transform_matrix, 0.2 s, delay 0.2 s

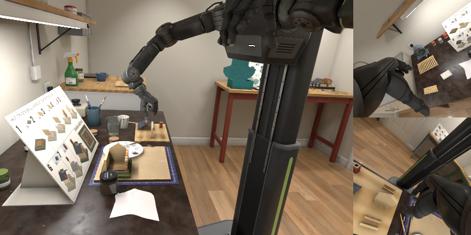R 338 -335 134, 2 1 -100, -90 44 -1, 11, tips 13 23 105, 13 56 105, 6 37 62, -9 34 56, -18 33 50. L 398 373 487, 0 0 -100, -100 0 0, 81, tips 13 10 103, 18 -89 104, 3 -90 105, -11 -90 102, -24 -88 86. Base. Camera 667 704 478, -39 -87 -31, -92 39 7
right matrix: -0.437 -0.899 0.017 0.338 -0.900 0.437 0.008 -0.335 -0.015 -0.012 -1.000 0.134; gripper: 0.011; thumb: 0.013 0.023 0.105; index: 0.013 0.056 0.105; middle: 0.006 0.037 0.062; ring: -0.009 0.034 0.056; little: -0.018 0.033 0.050
left matrix: -0.001 -1.000 -0.002 0.398 -1.000 0.001 -0.001 0.373 0.001 0.002 -1.000 0.487; gripper: 0.081; thumb: 0.013 0.010 0.103; index: 0.018 -0.089 0.104; middle: 0.003 -0.090 0.105; ring: -0.011 -0.090 0.102; little: -0.024 -0.088 0.086
base: 0.000 0.000 0.000

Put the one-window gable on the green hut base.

right matrix: -0.267 -0.964 0.001 0.314 -0.964 0.267 -0.004 -0.362 0.003 -0.002 -1.000 0.108; ring: -0.009 0.034 0.055
left matrix: 0.000 -1.000 -0.002 0.399 -1.000 0.000 -0.002 0.374 0.002 0.002 -1.000 0.487
